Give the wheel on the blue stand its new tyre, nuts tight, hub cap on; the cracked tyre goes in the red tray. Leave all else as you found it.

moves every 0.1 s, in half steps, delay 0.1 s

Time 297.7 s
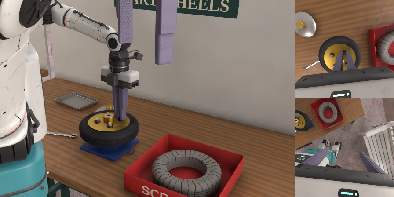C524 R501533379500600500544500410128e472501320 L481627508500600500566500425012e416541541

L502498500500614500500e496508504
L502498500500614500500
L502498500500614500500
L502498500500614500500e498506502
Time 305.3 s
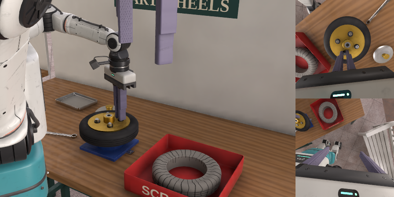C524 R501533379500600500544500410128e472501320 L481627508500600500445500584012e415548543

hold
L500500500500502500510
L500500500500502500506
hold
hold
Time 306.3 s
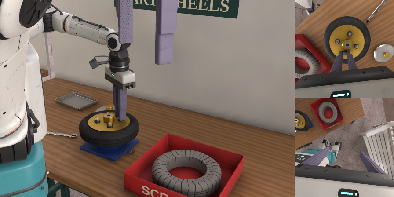C524 R501533379500600500544500410128e472501320 L481625508500600500446500584018e415547543

L489466544500454500500e468484506
L479486583500412500500e447498514
L473510606500392500500e441512517
L471528616500386500500e443520514
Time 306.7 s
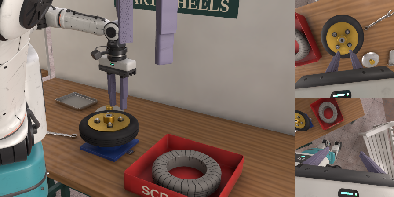C524 R501533379500600500544500410128e472501320 L477621524500600500409500542052e405547545

L471538618500386500500e449524512
L471542616500386500500e463524508
L470546614500386502500e470520505
L470546612502388502500e482520504
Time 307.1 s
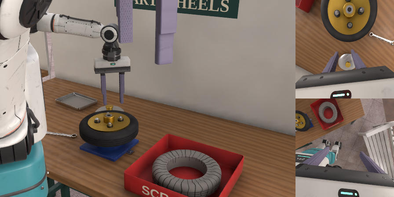C524 R501533379500600500544500410128e472501320 L470631550500600499410500456052e396552546

L475540597502396500500e492514503
L480532577502410500500
L491518543502448500500
L498506514502484500500
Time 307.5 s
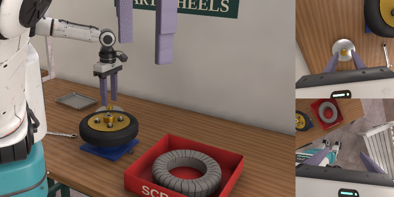C524 R501533379500600500544500410128e472501320 L465638566500600499454499411052e394554547

hold
hold
hold
L500522498
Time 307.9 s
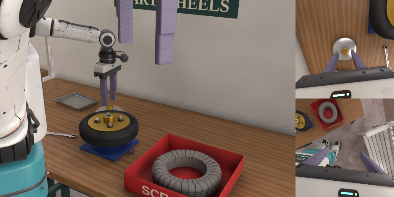C524 R501533379500600500544500410128e472501320 L465638567500600500455500411052e394554547

L500542498
L500540500
L500526500500500500460
L500512500500500500460
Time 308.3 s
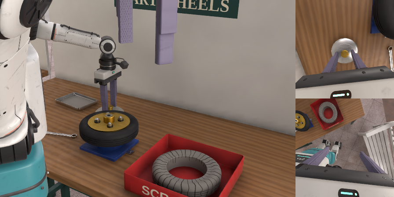C524 R501533379500600500544500410128e472501320 L465645566500600500455500411052e396557547

L500504500500500500460
L500500500500500500460
L500500498500500500490
L500500500500500500490
L500500500500500500490
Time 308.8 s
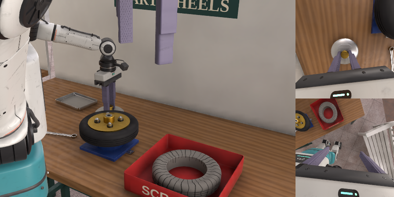C524 R501533379500600500544500410128e472501320 L465646566500600500455500411030e396557547

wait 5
L500494500
L500482498
L501450494500502500500
L502420484500504500500e484474498
L506404459500504500500e488468497
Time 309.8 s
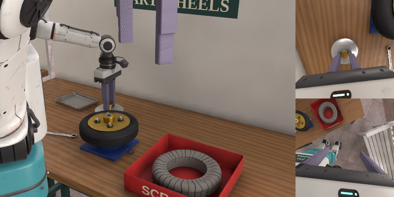C524 R501533379500600500544500410128e472501320 L465638565500600500454500411030e393554547

L506404431500504500500e490472497
L508418409500506500500e494474497
L508436392498506500500e504474496
L509456382498506502500
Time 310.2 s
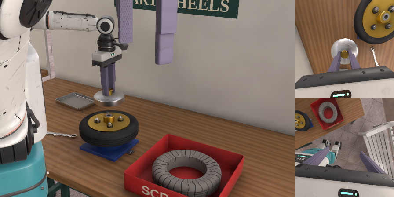C524 R501533379500600500544500410128e472501320 L467619549501600501450501413030e392548546

L510470376498506502500
L512482372498506500500
L512490374498506500500e545474491
L510498388498504500500e547474489
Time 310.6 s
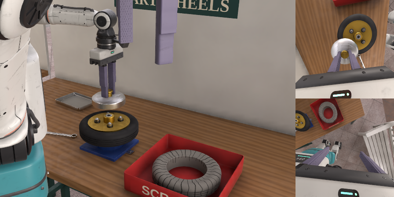C524 R501533379500600500544500410128e472501320 L470613522500600501446501416030e400543545

L508504411498504500500e543484489
L504504449e525492493
hold
L500500498
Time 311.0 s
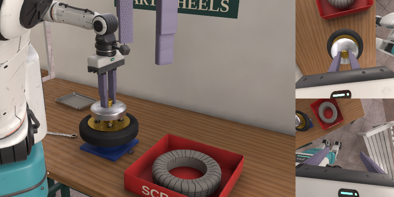C524 R501533379500600500544500410128e472501320 L471613506500600501444501417030e406540543

hold
L502502500
L502516502
L500528502
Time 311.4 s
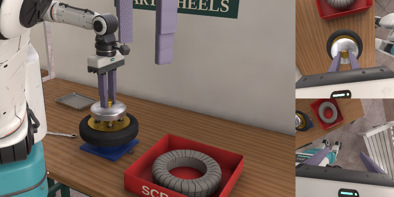C524 R501533379500600500544500410128e472501320 L471614506500600500445500417030e406541543

L500530502
L500528500
L500526500
L500526500
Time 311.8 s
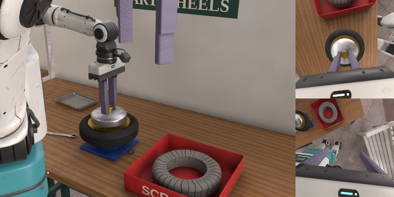C524 R501533379500600500544500410128e472501320 L471621506500600500445500417031e407544544

L500526500
L500532500
L500532500
hold
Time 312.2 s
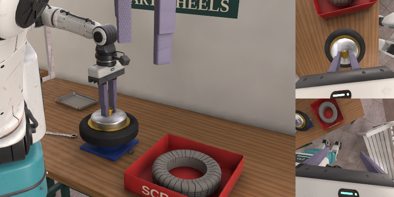C524 R501533379500600500544500410128e472501320 L471622507501600501445501417031e407544544

L500530500
hold
L500528500
L500518500
L500506500
L500500500
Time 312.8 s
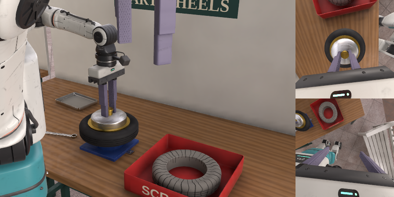C524 R501533379500600500544500410128e472502320 L471622507500600500445501417030e407544544

L500496500
L500494500
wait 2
L500494500498500500530
hold
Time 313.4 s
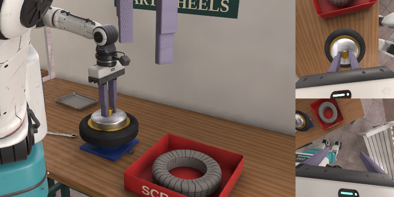C524 R501533379500600500544500410128e472501320 L471622507500600500445500417030e407544544

hold
hold
hold
L500502500500500502500
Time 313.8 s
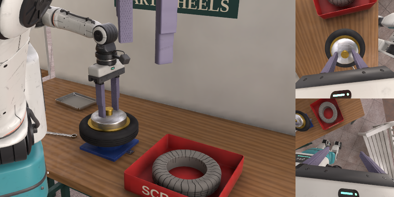C524 R501533379500600500544500410128e472501320 L471621507501600500445500417060e406544544

L500490500500500502539e504488496
L498466498
L498436498
L500408500
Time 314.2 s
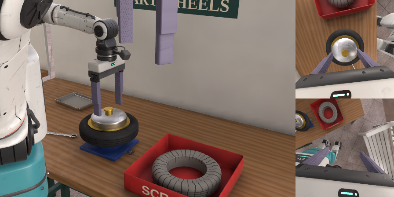C524 R501533379500600500544500410128e472502320 L471613507500600500445500417099e406541543

L500392500
L500390498e496456486
L500416498e498462486
L500460500
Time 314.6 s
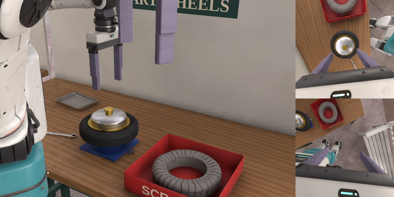C524 R501533379500600500544500410128e472501320 L471591506500600500445500417099e405532540

hold
hold
hold
hold
hold
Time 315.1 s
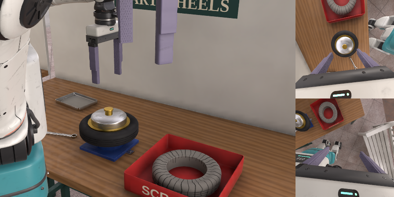C524 R501533379500600500544500410128e472502320 L471590506500600500445500417099e405532540

L500502500
L500502500
hold
hold
hold
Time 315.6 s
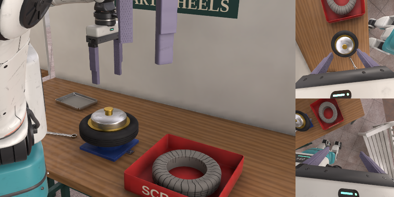C524 R501533379500600500544500410128e472502320 L471590506500600500445500417099e405532540

hold
hold
hold
hold
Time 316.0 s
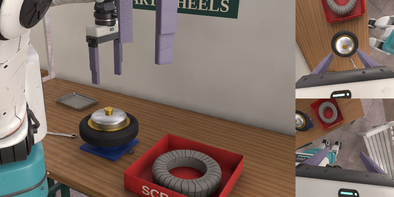C524 R501533379500600500544500410128e472502320 L471590506500600500445500417099e405532540

done
